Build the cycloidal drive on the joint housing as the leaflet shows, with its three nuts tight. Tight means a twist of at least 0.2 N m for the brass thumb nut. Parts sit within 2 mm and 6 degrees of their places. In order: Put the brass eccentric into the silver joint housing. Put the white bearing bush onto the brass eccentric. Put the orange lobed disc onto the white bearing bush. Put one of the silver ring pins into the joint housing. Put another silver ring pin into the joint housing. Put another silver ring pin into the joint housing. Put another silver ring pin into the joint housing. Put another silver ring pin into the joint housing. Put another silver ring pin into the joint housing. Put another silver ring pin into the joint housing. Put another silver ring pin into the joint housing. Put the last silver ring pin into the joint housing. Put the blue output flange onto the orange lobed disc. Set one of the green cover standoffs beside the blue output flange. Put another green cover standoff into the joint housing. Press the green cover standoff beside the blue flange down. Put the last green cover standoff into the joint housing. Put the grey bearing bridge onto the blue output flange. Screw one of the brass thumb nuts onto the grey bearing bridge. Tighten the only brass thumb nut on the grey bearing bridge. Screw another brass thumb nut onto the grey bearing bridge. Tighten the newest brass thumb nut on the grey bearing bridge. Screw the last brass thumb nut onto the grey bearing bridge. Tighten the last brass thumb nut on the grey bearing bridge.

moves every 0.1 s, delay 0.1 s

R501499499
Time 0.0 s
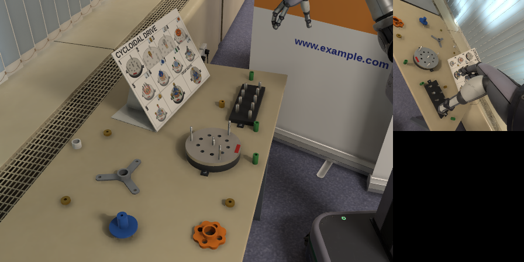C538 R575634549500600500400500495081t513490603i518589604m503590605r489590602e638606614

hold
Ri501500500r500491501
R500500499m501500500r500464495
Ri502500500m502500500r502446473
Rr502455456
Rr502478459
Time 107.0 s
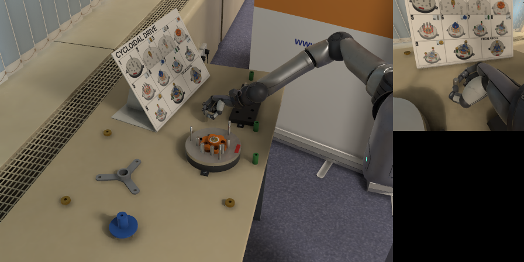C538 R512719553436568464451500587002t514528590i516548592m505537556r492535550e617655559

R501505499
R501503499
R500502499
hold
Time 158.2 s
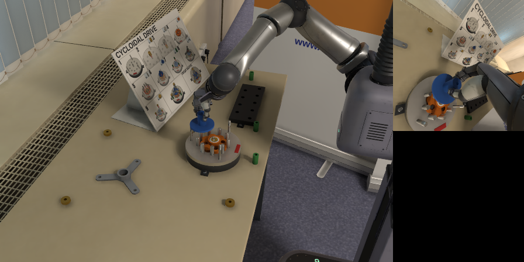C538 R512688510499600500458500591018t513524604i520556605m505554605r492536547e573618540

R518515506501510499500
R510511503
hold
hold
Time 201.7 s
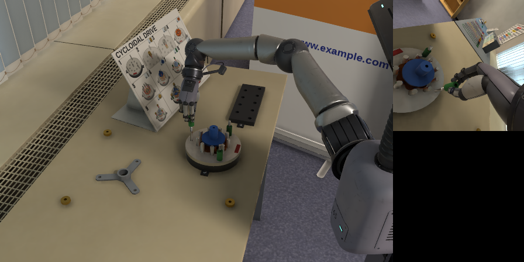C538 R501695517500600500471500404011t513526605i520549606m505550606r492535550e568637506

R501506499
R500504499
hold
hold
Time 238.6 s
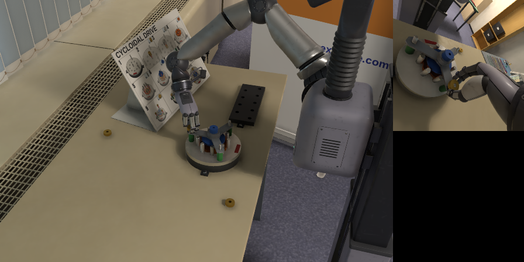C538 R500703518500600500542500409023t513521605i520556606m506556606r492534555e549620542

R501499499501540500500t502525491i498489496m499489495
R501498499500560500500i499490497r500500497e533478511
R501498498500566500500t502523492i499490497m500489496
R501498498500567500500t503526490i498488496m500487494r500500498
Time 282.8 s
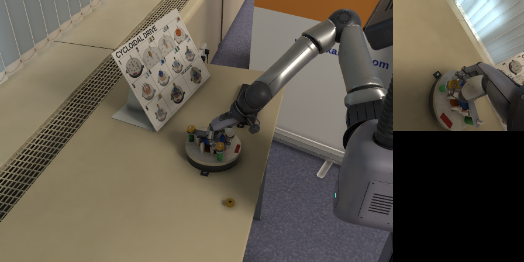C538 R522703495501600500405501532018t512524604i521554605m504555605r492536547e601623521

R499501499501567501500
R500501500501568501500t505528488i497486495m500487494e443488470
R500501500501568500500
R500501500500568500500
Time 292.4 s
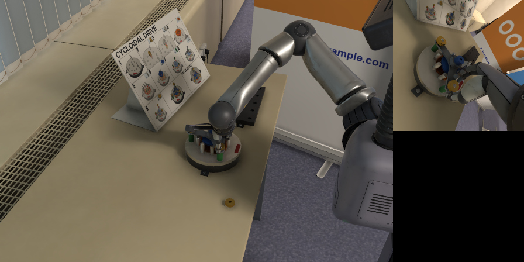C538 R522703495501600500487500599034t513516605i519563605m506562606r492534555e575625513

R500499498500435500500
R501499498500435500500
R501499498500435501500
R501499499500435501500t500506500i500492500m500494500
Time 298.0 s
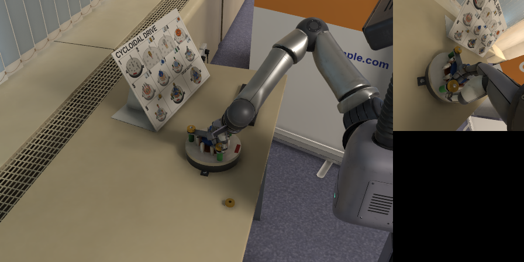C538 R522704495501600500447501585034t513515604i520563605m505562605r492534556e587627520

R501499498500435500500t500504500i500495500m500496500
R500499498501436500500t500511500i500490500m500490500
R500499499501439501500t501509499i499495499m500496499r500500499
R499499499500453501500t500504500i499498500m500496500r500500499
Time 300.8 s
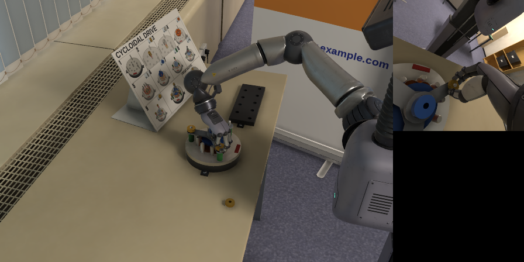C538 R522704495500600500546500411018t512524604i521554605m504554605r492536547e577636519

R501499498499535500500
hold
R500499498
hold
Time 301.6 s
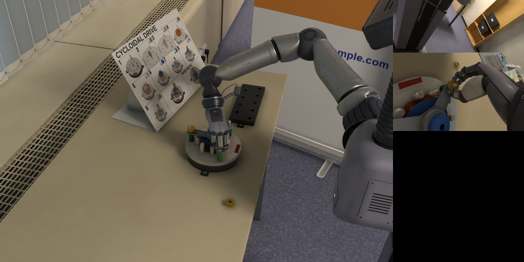C538 R522704495500600500521500402020t512523604i520555605m504555605r492536547e583636523

R501499499500453500500t499498500i500503500m500503500
R500500499500440500500t499497500i500504500m500504500
R500500499500436500500t500494500i500507500m500507500r500499502
R500499498500435500500m501506500r500499504
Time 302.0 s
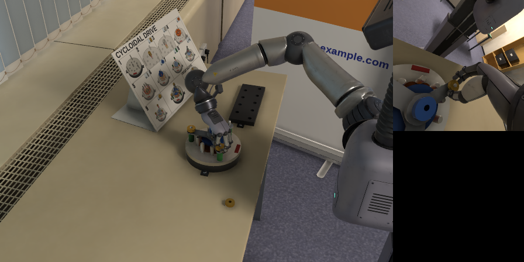C538 R522704495500600499576500435028t511519604i521559605m504559605r492536548e571637516

R500499498500435500500m501503500r500498505
R500499499501435500500t501499500r500499505
R501499499501435500500i499500500r500499504
R500498499501435500500r500500503e496483487
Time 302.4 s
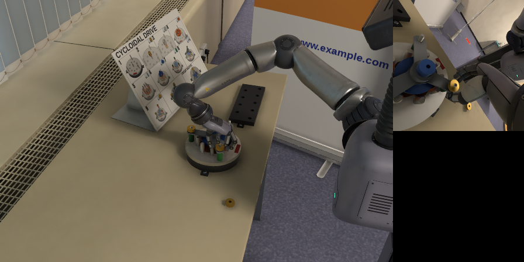C538 R522704495500600499599500510035t512516604i520563605m505562605r492534553e565635509

R500498498500435500500e502478489
R501499498500435499500
R501499499500435499500
R501499499500435500500
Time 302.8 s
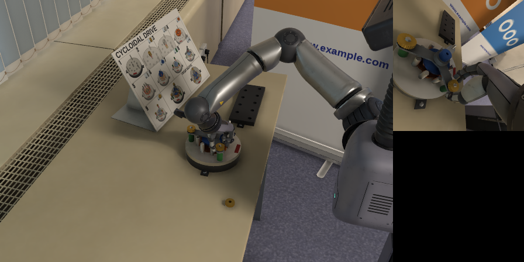C538 R522704495501600499561500579034t512516604i520563605m505562605r492534555e567628507

R501499499500436500500
R501499499500436500500
R500499499500435500500
R500499499500435501500
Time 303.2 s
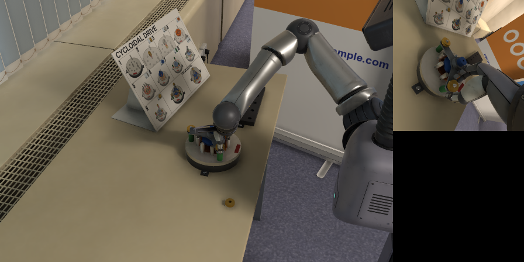C538 R522704495501600500485501599034t512516604i520563605m505562605r492534555e577624513

R500499498500435501500
R501499498500435500500
R501499498501435500500t500504500i500496500m500496500
R501499499501436500500t500509500i500492500m500492500
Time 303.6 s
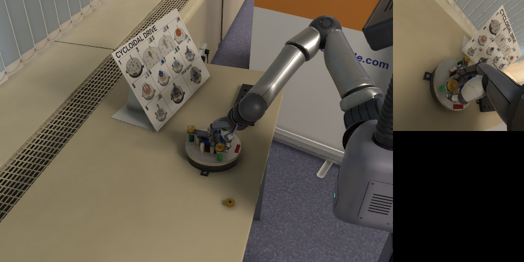C538 R522704495501600500418501557033t512516604i520562605m505562605r492534555e596629524

R500500499500439501500t501509498i500496499m500496499
R499499499500453501500t500504500i500495500m500495500
R499499499500471501500i500499500m500501500
R499499499500503500500t500510498i499493499m500494498r500500499e499503501
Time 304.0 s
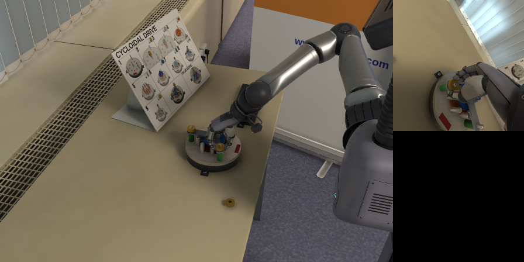C538 R522704495500600500400500500023t513522604i520557606m505557605r492534555e608635528

R500500499500531500500t502523492i499489497m500489496r500500497e485494497
R500500499500551500500t502528488i498486495m499486494
R499499499501561501500t503526489
R499499499501565501500t503528488i498485495m499485494r500500498
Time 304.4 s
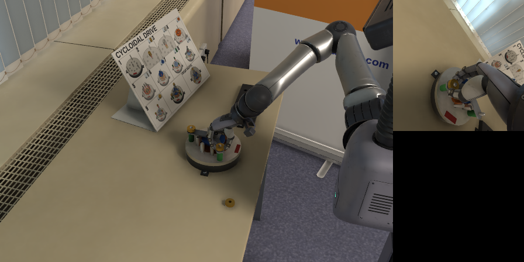C538 R522704495501600500412501548018t513525604i520556605m504555605r492534552e599630525

R499499500501566501500t503528487i498484495r500500498e441480471
R499499500501566501500t503529487r500500498
R499499500500566500500i498486495m501487494r500500498
R500499500500567500500
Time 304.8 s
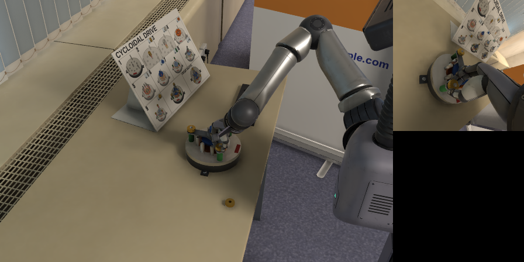C538 R522704495500600500475500597018t512524604i520555605m504554605r492534550e579624514

R500499500500567500500t504530486r500501498
R500499500500567500500
R500499500500566500500
R501499499500559500500
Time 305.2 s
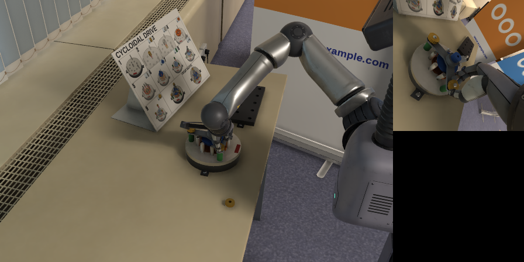C538 R522704495500600500554500584018t510524604i521554605m506555605r492535548e567627507

R501499499500549500500t507530486r500501499
R501499500500540500500
R501499500500535500500
R501499499500534500500
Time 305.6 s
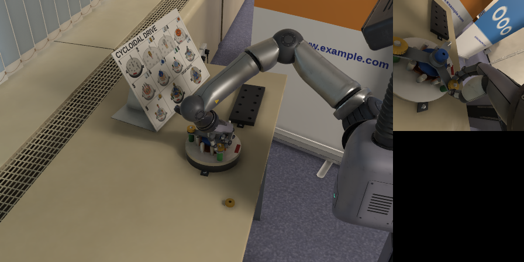C538 R522704495500600500590500544018t510524604i521554605m506555605r492536547e564630506

R501499499500534500500t509530486
R501499499500526500500
R501499499500515500500
hold
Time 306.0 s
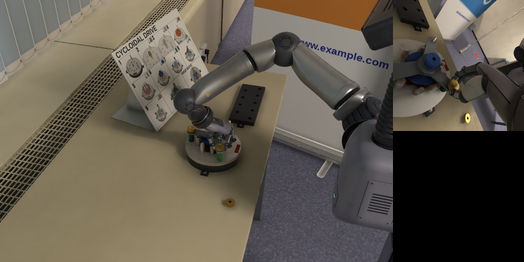C538 R522704495501600500599499511018t510524604i521554605m506556605r492536547e563632507

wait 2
Rt508522492i497490497m499489496
Rt502507498i499497499m500497499
Rt500499500i500501500m500501500
Rt500498500i500502500m500502500
Rt501497500i500504500m500503500
Rt501496500i500505500m500504500
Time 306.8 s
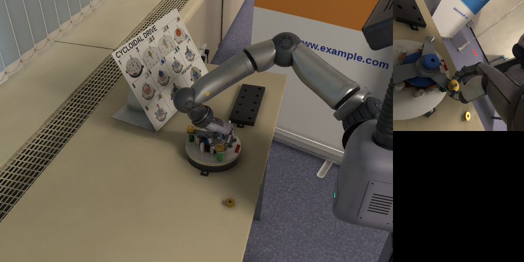C538 R522704495501600500599499511023t509522604i521556605m506557605r492536547e564632507

Rt503493500i499507500m500505500r500499504
Rt502495500i499504500m499503500
Rm499502500r500499505
Rt501500500r500499504
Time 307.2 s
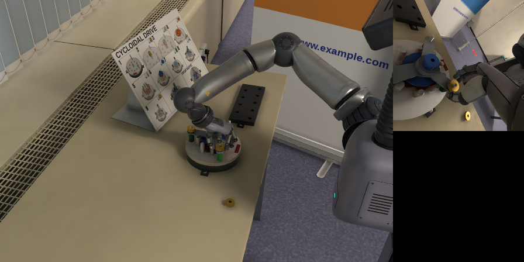C538 R522704495501600500599499511034t511516604i521562605m506562605r492535551e564632507

R501499499500499500500r500499504
R501499499500494500500
R501499500500489500500
hold
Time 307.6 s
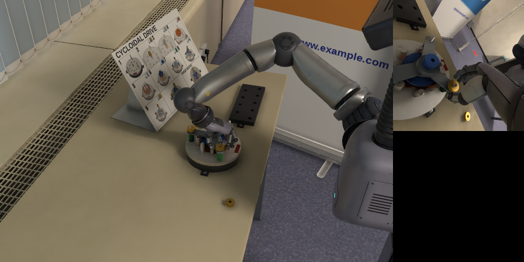C538 R522704495501600499599499515034t512516604i520562605m505563605r492534555e564632507

R500500499500495500500
hold
Rt501504500i499496500m500495500
hold
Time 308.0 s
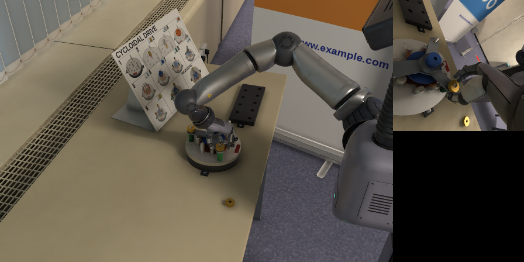C538 R522704495501600499598499521033t512517604i520562605m505562605r492534555e563632507

Ri500496500
Rt500503500i500496500m500495500
Ri500496500m500495500
Ri500496500m500495500
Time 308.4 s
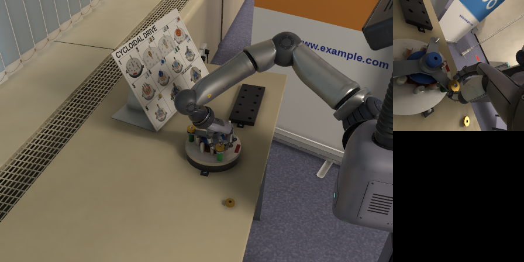C538 R522704495501600499598499521024t513520604i520557605m505557605r492534555e563632507

R501499499500502501500t500498501i500496501m500501500
R500499499500510501500t500499500i500501500m500499499
R500499499500518500500t501513497i499495498m500493497r500500499
R500499499500523500500t502525492i498489496m499487495r500500497
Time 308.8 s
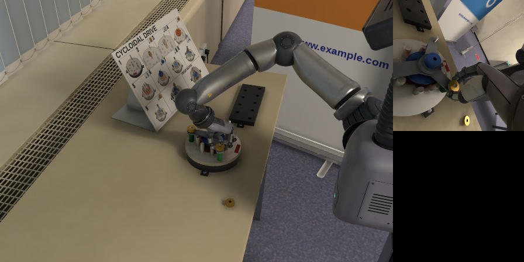C538 R522704496500600499599500514024t512519604i520555606m505556605r492534555e564632507

R500499498500524500500t502519495i499491497m499489496
R501499498500525500500t502519494i499491497m499488495
R501499497500525500500t504522493i498490497m500486495r500500498
R500499497500526500500t505525490i498489496m499485493r500500498
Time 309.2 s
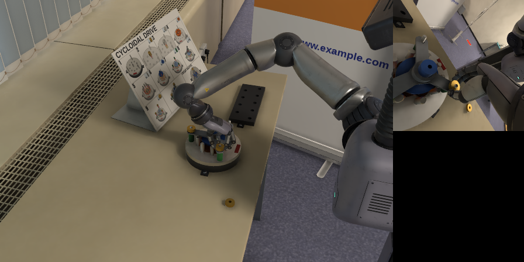C538 R522704496500600499599500484019t510523604i520553604m505556605r492534552e565634509

R500499497500524500500t506528488i498489496m499483492r500500498
R500499497500516500500t507529487i498488495m498482491r500500498
Rm500483492r500500498
Rt509528488r500501498
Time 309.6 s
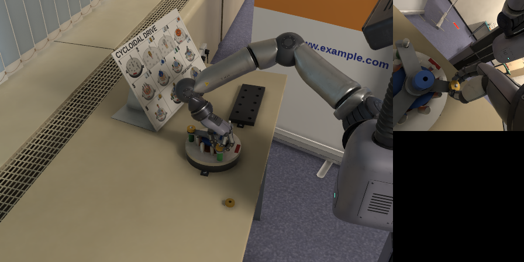C538 R522704496500600500592500461018t509524603i520553604m504555605r492534550e567634511

hold
hold
Ri497487495r500501499
hold
Rt509529487
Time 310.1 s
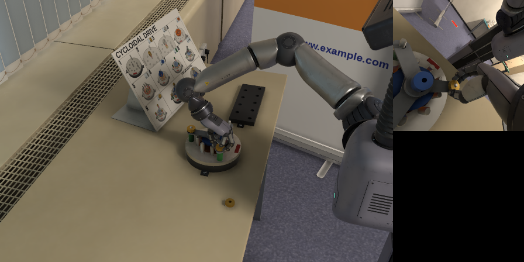C538 R522704495500600499592500460018t510523604i520553604m506555605r492535547e567634511

R501498499
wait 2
R501498498500510500500
R501498498500519500500t510529487m498483492r499501499
R501498499500517500500
hold
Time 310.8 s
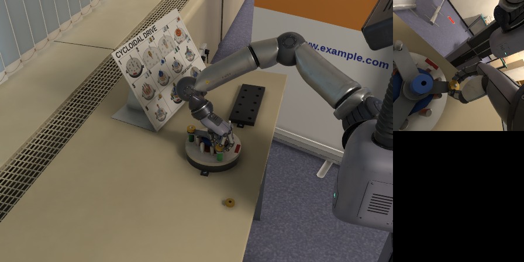C538 R522704495500600499586500449018t510523604i520553604m506555605r491536547e569634513

hold
hold
R501498498500511500500t511530486
R501498498500519500500
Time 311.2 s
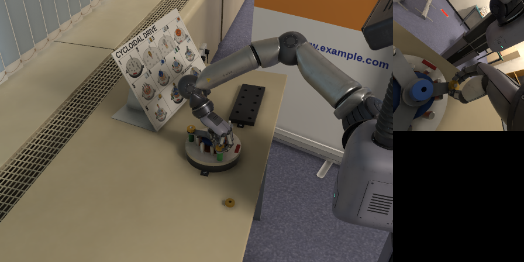C538 R522704495500600499583500445018t510523604i520553604m505555605r491536547e569634513

R501498498500518500500
hold
hold
Rt512530486
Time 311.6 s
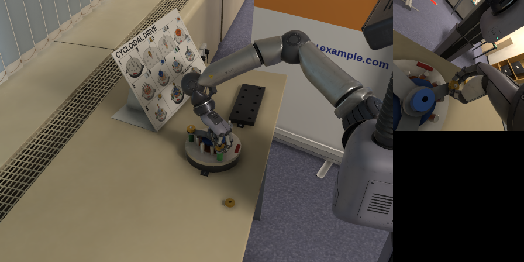C538 R522704495500600499573499431018t510523604i520553604m505555605r491536547e571634515

hold
Rt510523492i498490497m500487495
Rt504508498i499496499m500495498
Rt500499500i500501500m500501500
Rt500498500i500502500m499502500
R500499499t500497500i500504500m500503500
Rt501497500i500504500m500504500
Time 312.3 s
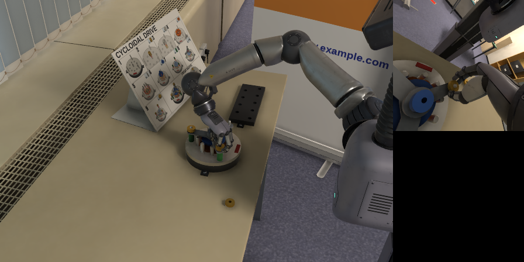C538 R522704495500600499572499431024t509520604i521556605m505557605r491536547e571634515

Rt502494500i500507500m500505500r500499504
Rt502496500i499505500m500504500r501497505
Rm500503500r501498506
Rt501500500r501499505
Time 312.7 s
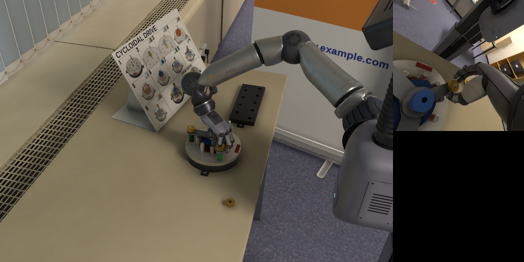C538 R522704495500600499572499431034t511516604i520562605m505562605r492534551e571634515

R501499499500497500500r500500504
R501499499500484500500
R500499499500470500500t501500501
R500499498500469500500
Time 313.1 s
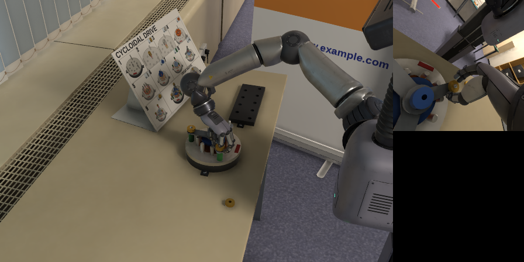C538 R522704495500600499583499444034t512516604i520562605m505563605r492534555e569634513

R500499498501477500500
R501499498501488500500i500501501
hold
hold
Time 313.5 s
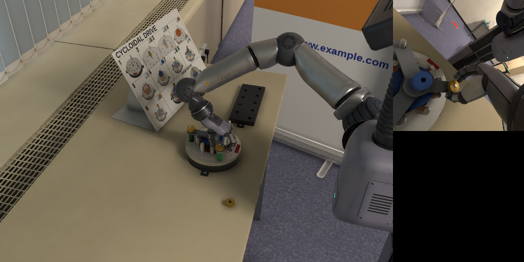C538 R522704495500600500593500462035t512516605i520563605m505563605r492534555e567634511

Rt500505500i500496500m500496500
Rt500506500i500494500m500495500
Rt500506500i500494500m500495500
Rt500506500i500494500m500495500
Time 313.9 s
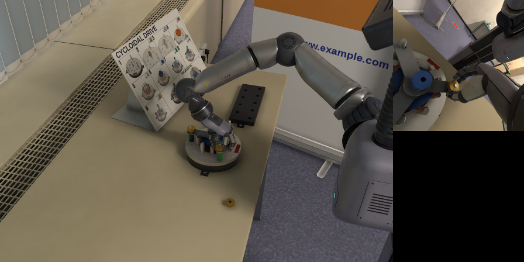C538 R522704495500600500593500462026t513520605i520558606m505558605r492534555e567634511

Rt500501500i500494500m500495500
Ri500494499m500495500
R501499499500501500500t500503499i500498500m500499500
R500499499500509501500t501517496i499494498m500495498r500500499
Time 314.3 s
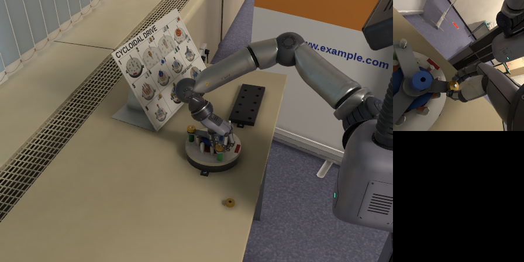C538 R522704495500600500593500462022t513519605i520554606m505555606r492534555e567634511

R500500499500517501500t503529489i498489496m500490495r500500497
R500499499500523500500t504536484i498484493m499485492
R501499499500525500500t505534485
R501499498500525500500t506533485i497483494m499484493r500500498
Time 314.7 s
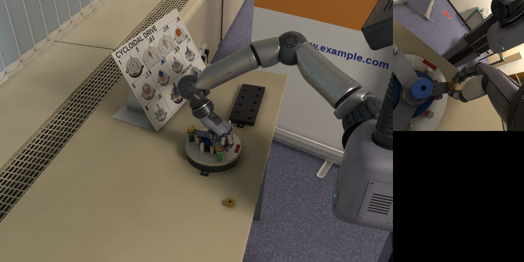C538 R522704495500600500581500441017t510524604i521553605m504555605r492534552e569634513

R501499498500525500500i496484494m500484493r500500498
R501499498500525500500t509533485r500500498
R500499498500524500500e517505513
R500499497500517500500t514533485r500500498
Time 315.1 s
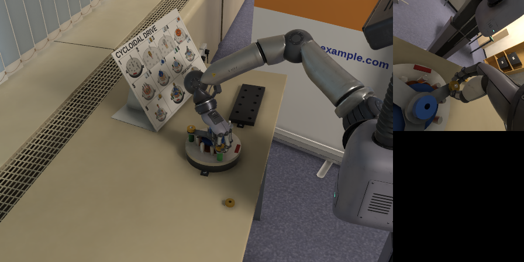C538 R523704496500600500559500419017t504524604i520551605m505555605r492534550e574635517

R499499497
Rt518533484r500501498
Rt519534484m499482491
hold
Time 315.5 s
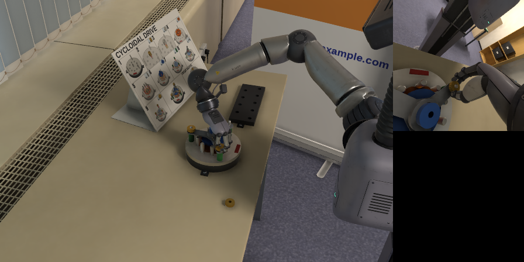C538 R523704496500600500553500415017t505524604i520551605m505555605r492535548e576636518

Rt514526490i497489496m499486494
Rt505510498i499496499m500495499
R499499498500501501500t499500500i500501500m501501500
Rt499498500i500502500m501502500
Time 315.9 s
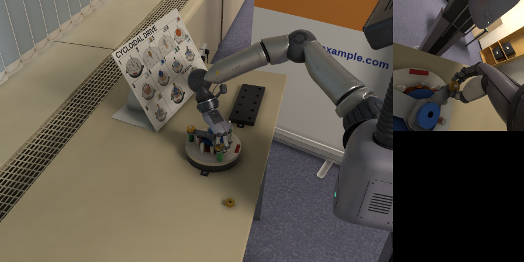C538 R523704495500600500553500415019t504523604i521552605m505556605r492535548e576636518

R499499498t500497500i500503500m500504500
Rt500497500i500503500m500504500
Rt505493500i500509500m500507500r500499504
Rt506495500i499509500m500504500r500499505
